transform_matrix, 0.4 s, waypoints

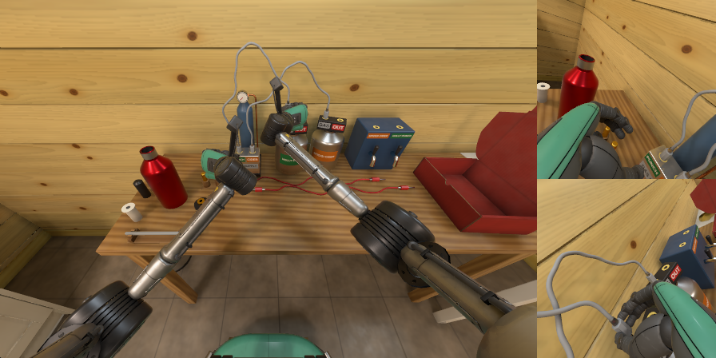R 755 -69 270, 95 22 -23, 23 -97 0, 13, tips 14 33 124, 23 61 125, 6 61 124, -10 43 56, -22 42 51. L 580 131 193, 84 -17 -52, -19 -98 2, 45, tips 15 -17 125, 24 -77 125, 6 -77 126, -10 -40 66, -21 -39 60. Base. Head 0 38. Camera 131 1 524, 72 0 -69, 0 -100 0
right matrix: 0.220 0.230 0.948 0.755 0.052 -0.973 0.224 -0.069 0.974 0.000 -0.226 0.270; gripper: 0.013; thumb: 0.014 0.033 0.124; index: 0.023 0.061 0.125; middle: 0.006 0.061 0.124; ring: -0.010 0.043 0.056; little: -0.022 0.042 0.051
left matrix: 0.512 -0.190 0.838 0.580 -0.084 -0.982 -0.171 0.131 0.855 0.017 -0.518 0.193; gripper: 0.045; thumb: 0.015 -0.017 0.125; index: 0.024 -0.077 0.125; middle: 0.006 -0.077 0.126; ring: -0.010 -0.040 0.066; little: -0.021 -0.039 0.060
base: 0.000 0.000 0.000
head: 0.001 0.664

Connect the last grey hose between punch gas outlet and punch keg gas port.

right matrix: 0.221 0.230 0.948 0.756 0.050 -0.973 0.224 -0.067 0.974 -0.002 -0.227 0.263; gripper: 0.000; thumb: 0.016 0.055 0.116; index: 0.021 0.049 0.120; middle: 0.006 0.051 0.120; ring: -0.011 0.042 0.056; little: -0.021 0.041 0.052
left matrix: 0.512 -0.190 0.838 0.580 -0.085 -0.982 -0.171 0.130 0.855 0.016 -0.519 0.192; thumb: 0.016 -0.017 0.125; index: 0.025 -0.077 0.125
head: 0.001 0.663
